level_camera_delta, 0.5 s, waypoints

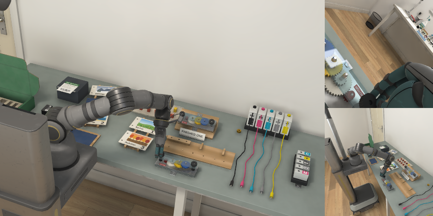R 66 1115 1293, -1 100 -1, -16 -1 -99, 0, tips 5 43 96, 18 51 105, 4 49 105. Base. Camera 1166, 4 56 83, 100 -7 0

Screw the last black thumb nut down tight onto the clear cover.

R508498505501493499541t512468508i502510500m501513502 B500500500
